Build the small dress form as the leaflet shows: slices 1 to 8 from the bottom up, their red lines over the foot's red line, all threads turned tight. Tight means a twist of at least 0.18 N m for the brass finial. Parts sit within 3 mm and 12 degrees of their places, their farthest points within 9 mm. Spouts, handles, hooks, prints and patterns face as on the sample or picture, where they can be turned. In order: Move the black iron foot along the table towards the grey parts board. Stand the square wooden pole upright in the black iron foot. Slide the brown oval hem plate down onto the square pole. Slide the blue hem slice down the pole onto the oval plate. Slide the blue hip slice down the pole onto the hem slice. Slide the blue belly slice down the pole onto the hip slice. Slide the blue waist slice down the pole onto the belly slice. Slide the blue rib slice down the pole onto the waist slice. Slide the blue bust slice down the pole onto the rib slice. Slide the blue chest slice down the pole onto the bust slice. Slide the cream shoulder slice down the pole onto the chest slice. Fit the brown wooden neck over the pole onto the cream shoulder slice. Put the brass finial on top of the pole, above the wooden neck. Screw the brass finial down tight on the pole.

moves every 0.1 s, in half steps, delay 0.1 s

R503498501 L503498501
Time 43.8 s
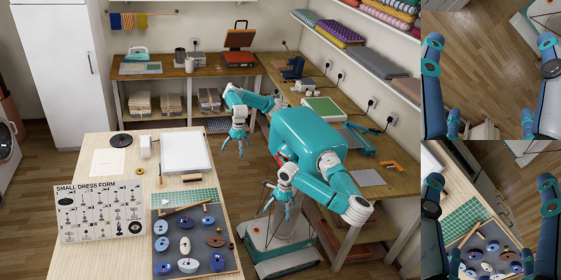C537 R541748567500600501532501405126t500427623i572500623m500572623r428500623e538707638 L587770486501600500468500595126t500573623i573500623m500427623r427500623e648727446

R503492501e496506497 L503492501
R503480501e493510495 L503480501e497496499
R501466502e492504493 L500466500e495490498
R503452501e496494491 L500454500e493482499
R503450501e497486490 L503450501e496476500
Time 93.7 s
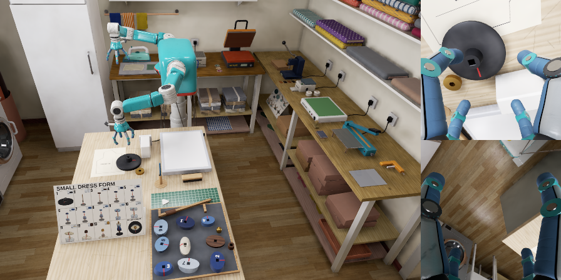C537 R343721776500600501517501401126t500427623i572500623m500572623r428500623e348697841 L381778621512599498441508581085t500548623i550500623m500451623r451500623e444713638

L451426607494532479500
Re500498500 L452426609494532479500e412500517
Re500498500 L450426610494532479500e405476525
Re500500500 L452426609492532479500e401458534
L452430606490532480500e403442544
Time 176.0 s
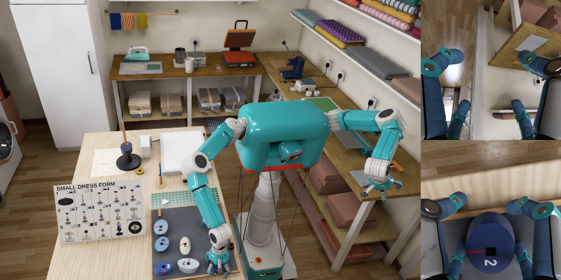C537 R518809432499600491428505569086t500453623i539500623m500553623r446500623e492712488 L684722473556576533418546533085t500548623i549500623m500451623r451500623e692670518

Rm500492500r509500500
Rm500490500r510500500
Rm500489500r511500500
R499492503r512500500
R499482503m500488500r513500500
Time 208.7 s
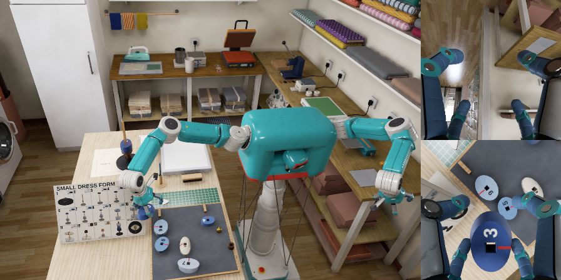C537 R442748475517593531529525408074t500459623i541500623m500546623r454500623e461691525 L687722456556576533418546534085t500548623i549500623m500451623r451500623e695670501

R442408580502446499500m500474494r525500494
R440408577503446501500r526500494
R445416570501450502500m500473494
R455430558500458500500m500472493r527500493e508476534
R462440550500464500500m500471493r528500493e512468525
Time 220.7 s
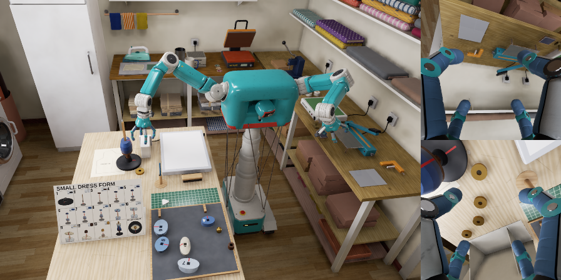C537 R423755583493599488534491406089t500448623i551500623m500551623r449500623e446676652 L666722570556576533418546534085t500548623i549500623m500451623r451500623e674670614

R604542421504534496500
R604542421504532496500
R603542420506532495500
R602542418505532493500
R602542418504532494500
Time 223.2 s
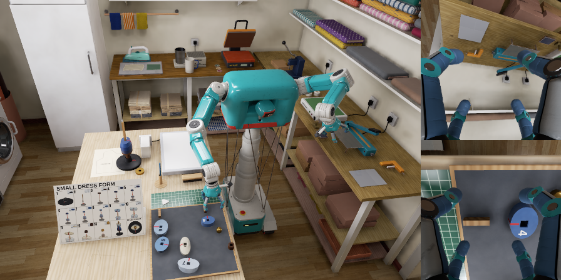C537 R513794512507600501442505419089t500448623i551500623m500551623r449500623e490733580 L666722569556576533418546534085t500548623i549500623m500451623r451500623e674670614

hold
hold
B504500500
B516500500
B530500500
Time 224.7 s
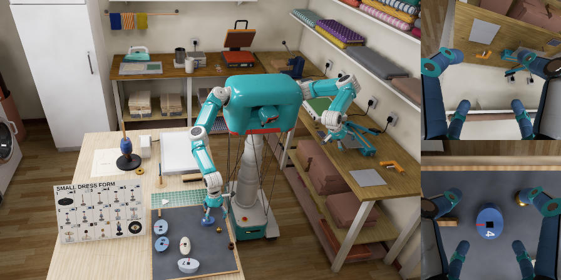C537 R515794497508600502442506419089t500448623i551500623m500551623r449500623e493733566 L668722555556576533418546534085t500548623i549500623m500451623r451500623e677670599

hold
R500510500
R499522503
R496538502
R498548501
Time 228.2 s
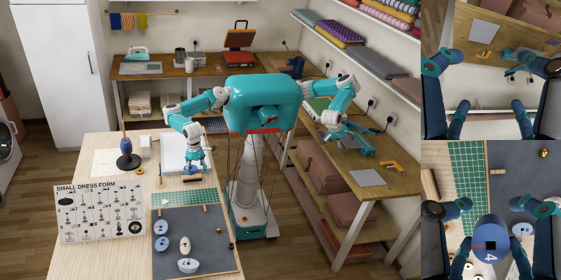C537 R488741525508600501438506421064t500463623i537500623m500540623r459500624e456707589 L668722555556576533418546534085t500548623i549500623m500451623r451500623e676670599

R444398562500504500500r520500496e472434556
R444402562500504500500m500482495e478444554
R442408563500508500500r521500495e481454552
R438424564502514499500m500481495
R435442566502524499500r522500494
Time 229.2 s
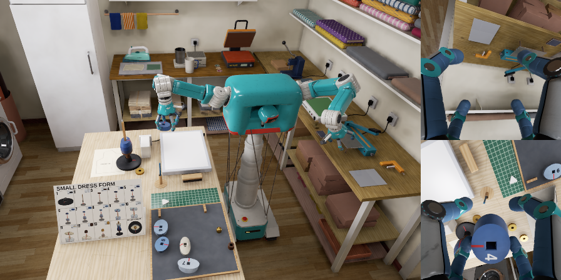C537 R453711559508600498410506456064t500463623i537500623m500540623r460500623e445685630 L668722555556576533418546534085t500548623i549500623m500451623r451500623e676670599

R407528578500566500500
R405528579500566500500m500477494r525500493
R401528580500566500500m500476494e515484571
R401528583500566500500r526500493e512496559
R401530583500566500500m500475494e512496550
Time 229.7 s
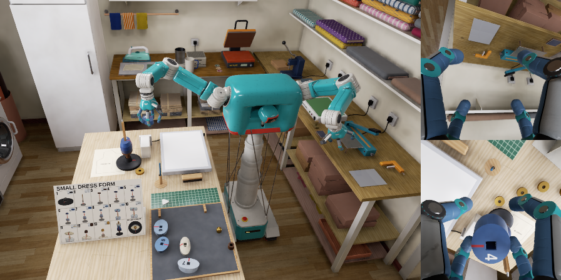C537 R427719579505600494401506515064t500463623i537500623m500540623r460500623e449678651 L668722555556576533418546534085t500548623i549500623m500451623r451500623e676670599

R404528581501564502500r526500492e512494537
R412524575501558502500m500474493r527500492
R436516556501542502500m500473493
R460510536501526502500
R482504518500512500500m500472492r528500491
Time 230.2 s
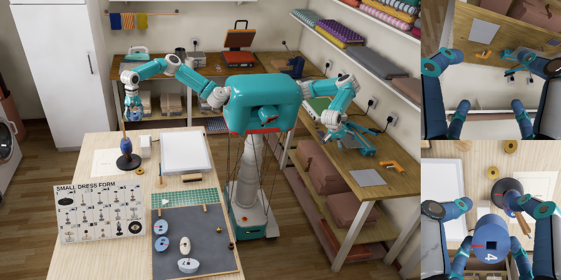C537 R405726598501600492421506560064t500463623i537500623m500540623r461500623e451677658 L668722555556576533418546534085t500548623i549500623m500451623r451500623e676670599

R494498505
Rm500471492
Rr529500491
Rm500470491
Rr529500490
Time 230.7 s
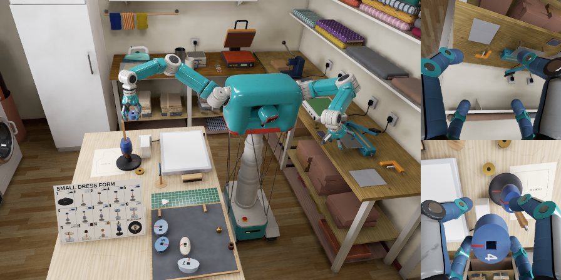C537 R404726599501600492423506563064t500463623i537500623m500540623r461500623e451677658 L668722555556576533418546534085t500548623i549500623m500451623r451500623e676670599

Rm500469491r530500490
R500500500
Rm500468490
Rr531500489
hold
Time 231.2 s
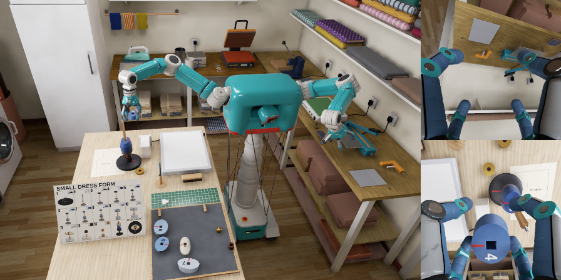C537 R404727599501600492422506563064t500463623i537500623m500540623r461500623e451677657 L668722555556576533418546534085t500548623i549500623m500451623r451500623e676670599

Rm500467489r532500489
R495498503
R486500503
R469502504m500466488r533500488
R447504506501500502500
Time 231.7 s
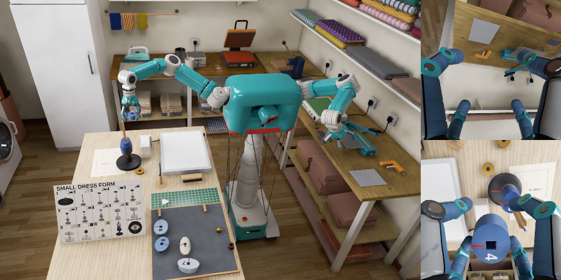C537 R402727599501600492422506563064t500463623i537500623m500540623r461500623e450678656 L668722555556576533418546534085t500548623i549500623m500451623r451500623e676670599

R441506507503498501500
R447508506m500465487
R460510504r534500487
R475514504m500464487
R487522502m500464486
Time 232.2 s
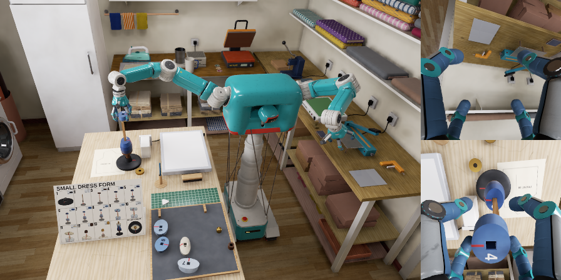C537 R389730600501600493422505562063t500463623i537500623m500540623r461500623e446682646 L668722555556576533418546534085t500548623i549500623m500451623r451500623e677670599

R495528503r535500487
R498532501
R501532502m500463485r536500486
R501532502
R499530503
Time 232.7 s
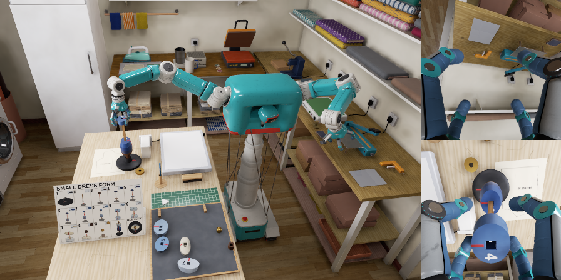C537 R388738600501600493422505562063t500463623i537500623m500539623r461500623e446684647 L668722555556576533418546534085t500548623i549500623m500451623r451500623e677670599

R500532500510500502500
R499534498524500504500m500462484r537500485
R500536496536500505500m500462485
R500538496545500505500
R499544498545500505500r538500485
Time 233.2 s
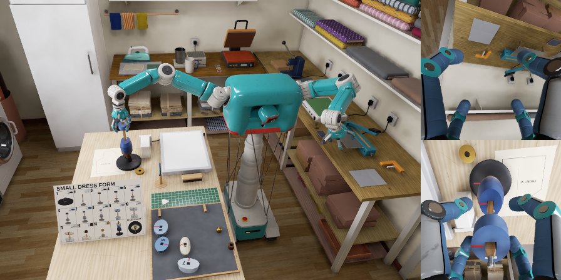C537 R388748600498599513422491562063t500463623i537500623m500539623r461500623e444686637 L668722555556576533418546534085t500548623i549500623m500451623r451500623e677670599

R500550500538500505500
R498558501526500503500
R498568501
R499568503
R499556503498500501500
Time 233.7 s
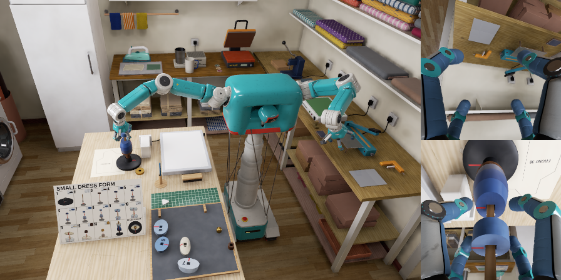C537 R387763600496593536422474558063t500463623i537500623m500539623r461500623e442693626 L668722555556576533418546534085t500548623i549500623m500451623r451500623e677670599

R499538503
R501520502
R501508502t500491500i509500500m500471489r530500489
Rt500484500i516500500m500478493r523500493
Rt500486500m500480494r520500494
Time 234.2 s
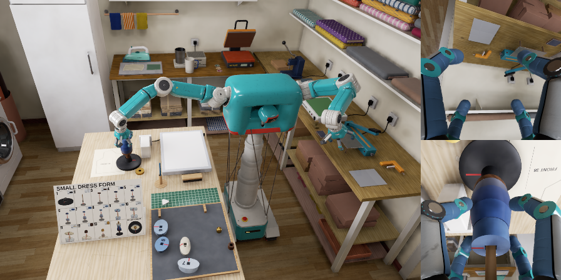C537 R388771600496593535422474558068t500458623i541500623m500540623r461500623e442695625 L668722555556576533418546534085t500548623i549500623m500451623r451500623e677670599

Rm500482496r518500496
Rm500484497r516500497
Rm500486498r514500498
Rm500489498r512500498
Rm500491499r509500499
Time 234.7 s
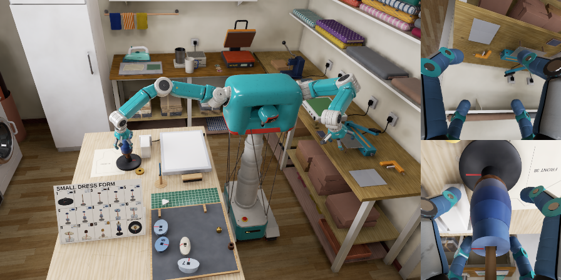C537 R388771600496593535422474558079t500447623i552500623m500540623r460500623e442695625 L668722555556576533418546534085t500548623i549500623m500451623r451500623e676670599

Rm500493499r507500499
Rm500495500r505500500
Rm500497500r503500500
Rm500500501r501500500
Rm500502500r499500500
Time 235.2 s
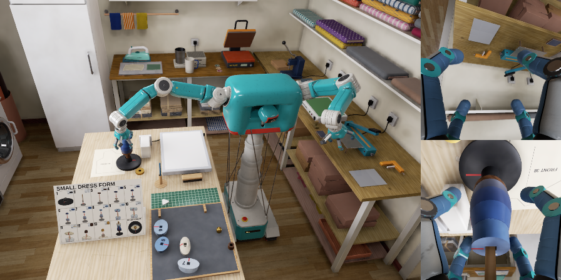C537 R388771600496593535422474558081t500447623i553500623m500541623r458500623e442695625 L668722555556576533418546534085t500548623i549500623m500451623r451500623e676670599

Rm500503500r497500500
Rm500505500r495500500
Rm500506500r494500500
Rm500507500r493500500
Rm500506500r494500500
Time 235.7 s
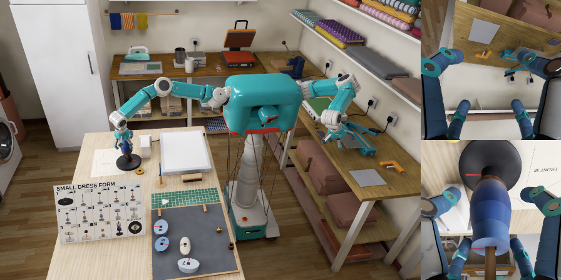C537 R388771601496593535422474558087t500447623i553500623m500547623r453500623e442695625 L668722555556576533418546534085t500548623i549500623m500451623r451500623e676670599

hold
hold
hold
Rr499500500
hold
R498498501
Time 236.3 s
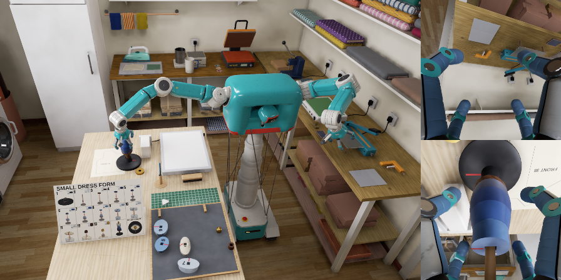C537 R388771601496593535422474558091t500447623i553500623m500552623r448500623e442695625 L668722555556576533418546534085t500548623i549500623m500451623r451500623e677670599

hold
Rm500501500
R501490497
R502478490
R508460476497500499500
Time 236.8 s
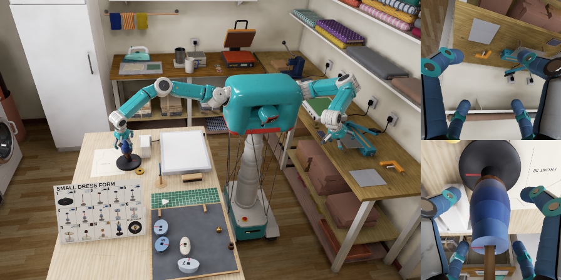C537 R387769599495593535422474558092t500447623i553500623m500553623r448500623e442695624 L668722555556576533418546534085t500548623i549500623m500451623r451500623e677670599

R516444456496502500500
R531438437493506499500t500494500i507500500m500507500r493500500
R550440417488508499500
R563442406486510498500t500495500
R566444404486512498500
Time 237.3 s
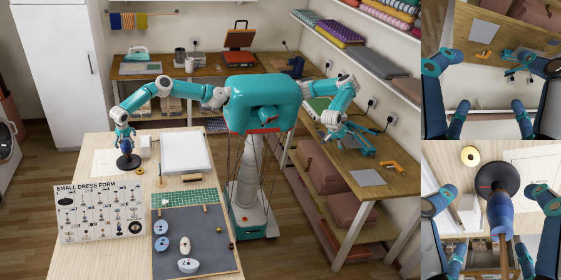C537 R398754581498596527426480564103t500442623i559500623m500559624r442500623e443693623 L668722555556576533418546534085t500548623i549500623m500451623r451500623e676670599

R566444404484512499500
R565444403484512499500
R565444403484512499500
R565444405485510501500
R566444404485510501500e521496447
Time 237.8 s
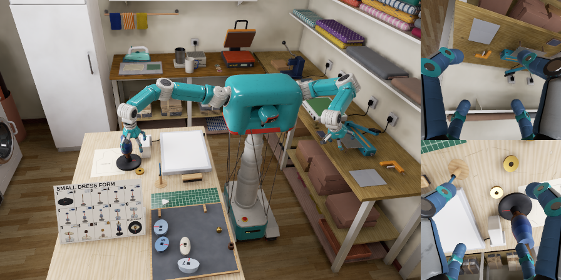C537 R416740554500599514433490574105t500441623i559500623m500559624r441500623e446694613 L668722555556576533418546534085t500548623i549500623m500451623r451500623e676670599

R566444404485512501500
R566444404483512502500
R565446407483512502500
R565446410485510501500
R560448414486510503500
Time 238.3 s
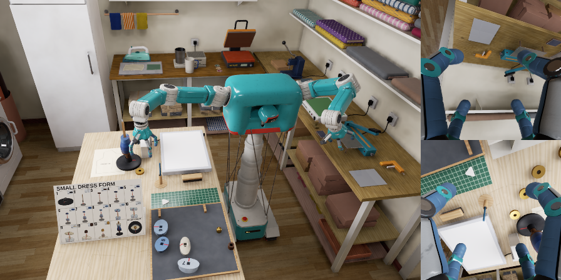C537 R433726528500600499441500581105t500441623i559500623m500559624r441500623e455692595 L668722555556576533418546534085t500548623i549500623m500451623r451500623e677670599

R551456428487508502500
R536468451492506502500
R517482476495504503500
R505492493
hold
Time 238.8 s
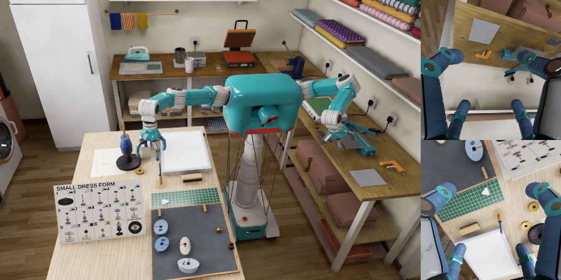C537 R442719516497600492446505584105t500441623i559500623m500559624r441500623e464690586 L668722555556576533418546534085t500548623i549500623m500451623r451500623e677670599

hold
hold
hold
hold
R497496504
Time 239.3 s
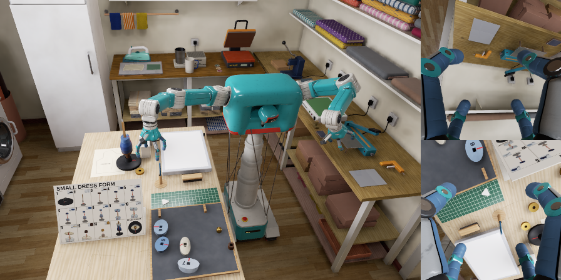C537 R442719516497600492445505584105t500441623i559500623m500559624r441500623e463690586 L668722555556576533418546534085t500548623i549500623m500451623r451500623e677670599

hold
hold
R499498503
hold
B501500500
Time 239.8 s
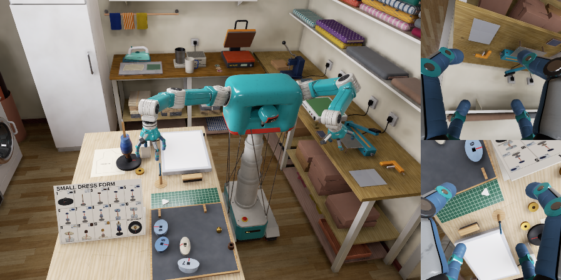C537 R441719516497600492445505584105t500441623i559500623m500559624r441500623e463690586 L668722555556576533418546534085t500548623i549500623m500451623r451500623e676670599

B507500500
B518500500
B531500500
B542500500
B551500501
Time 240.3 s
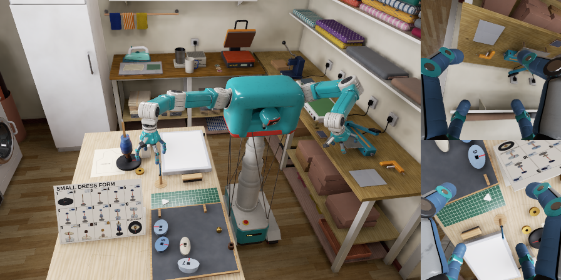C537 R443719505497600492445505584105t500441623i559500623m500559624r441500623e465690574 L670722543556576532418546534085t500548623i549500623m500451623r451500623e679670587

B558500501
B563500501
B564500502
B562500502
B558500502
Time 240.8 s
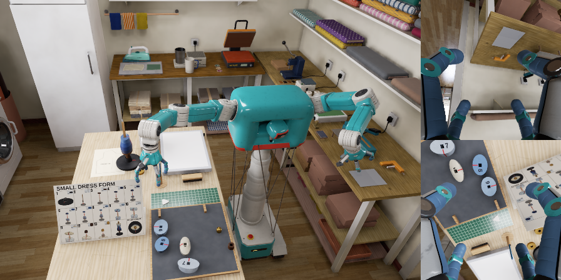C537 R449720472497600492445505584105t500441623i559500623m500559624r441500623e471690542 L676723510556576533418546534085t500548623i549500623m500451623r451500623e684670555

B550500502
B540500502
B529501502
R499494507499500498500 B516501501
hold
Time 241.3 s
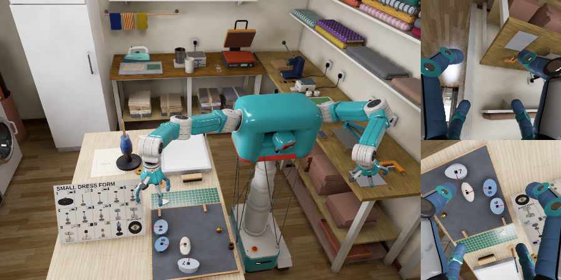C537 R454719452497600492445505583105t500441623i559500623m500559624r441500623e474689524 L680723493556576533418546533085t500548623i549500623m500451623r451500623e688670538

hold
hold
hold
hold
hold
